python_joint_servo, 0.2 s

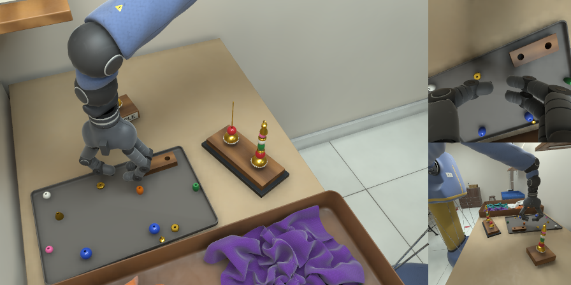R joints 100 27 -123 71 -65 17 -35, 942 -277 58, 0 1 -100, -98 18 1, 20, tips 0 -22 159, 15 21 160, -15 21 160. Torso joints 705. Base. Camera 807 324 820, -9 -66 -75, -99 13 1
arm.servo_j([1.738, 0.477, -2.145, 1.232, -1.140, 0.302, -0.613])
arm.gripper.move(0.020)
arm.move_thumb(0.000, -0.022, 0.159)
arm.move_index(0.015, 0.021, 0.160)
arm.move_middle(-0.015, 0.021, 0.160)
torso.move(0.705)
base.move(0.000, 0.000, 0.000)

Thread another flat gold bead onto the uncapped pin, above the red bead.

arm.servo_j([1.706, 0.419, -2.177, 1.093, -1.112, 0.346, -0.671])
arm.gripper.move(0.021)
